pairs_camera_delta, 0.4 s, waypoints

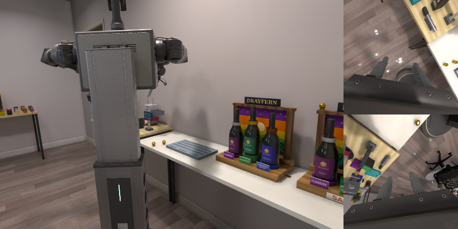R -181 -160 1676, -41 90 16, 5 19 -98, 44. L -542 -47 1561, 6 86 51, 100 -2 -9, 66. Base. Camera 542, -4 -98 -19

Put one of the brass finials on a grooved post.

R: position x=+18 y=+132 z=-36 rotation rx=-0.7 ry=+24.3 rz=-6.1 | L: position x=+0 y=+0 z=+0 | base forward=+0 left=+0 turn_left=+0.0
